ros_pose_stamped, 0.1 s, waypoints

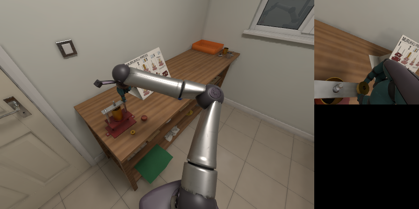R 592 178 196, 0 0 -100, 100 10 0, 13, tips 16 27 125, 15 66 125, 7 44 69, -10 42 62, -21 41 57. Base. Camera 23 132 650, 70 -19 -68, -26 -97 0
pose: {position: {x: 0.5924, y: 0.1780, z: 0.1959}, orientation: {x: 0.671, y: 0.741, z: 0.000, w: 0.001}}
gripper: {position: 0.0130}
thumb: {thumb_x: 0.0156, thumb_y: 0.0270, thumb_z: 0.1248}
index: {index_x: 0.0152, index_y: 0.0655, index_z: 0.1251}
middle: {middle_x: 0.0067, middle_y: 0.0444, middle_z: 0.0693}
ring: {ring_x: -0.0102, ring_y: 0.0415, ring_z: 0.0623}
little: {little_x: -0.0212, little_y: 0.0407, little_z: 0.0566}
base: {forward: 0.0000, left: 0.0000, turn_left: 0.000}

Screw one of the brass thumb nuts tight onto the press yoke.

pose: {position: {x: 0.5930, y: 0.1784, z: 0.1956}, orientation: {x: 0.670, y: 0.742, z: 0.000, w: 0.002}}
gripper: {position: 0.0191}
thumb: {thumb_x: 0.0123, thumb_y: 0.0228, thumb_z: 0.1248}
index: {index_x: 0.0179, index_y: 0.0706, index_z: 0.1252}
middle: {middle_x: 0.0067, middle_y: 0.0444, middle_z: 0.0688}
ring: {ring_x: -0.0102, ring_y: 0.0414, ring_z: 0.0613}
little: {little_x: -0.0212, little_y: 0.0407, little_z: 0.0563}
base: {forward: 0.0002, left: 0.0000, turn_left: 0.000}
